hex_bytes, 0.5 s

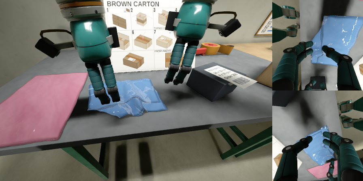R 99 138 229, -8 100 -4, -22 -5 -97, 28, tips 0 -23 145, 12 22 147, -12 22 147. L -63 157 179, 9 100 -2, -24 4 97, 23, tips 0 20 145, 12 -20 147, -12 -20 147. Base. Head -7 40. Camera 234, 0 65 76, 100 0 0

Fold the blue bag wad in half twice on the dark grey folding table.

7468C392A7E07FE4EEC7D8008008008008008008008008007197BE8BF80481093CD04800800800800800800800800800800800800800800
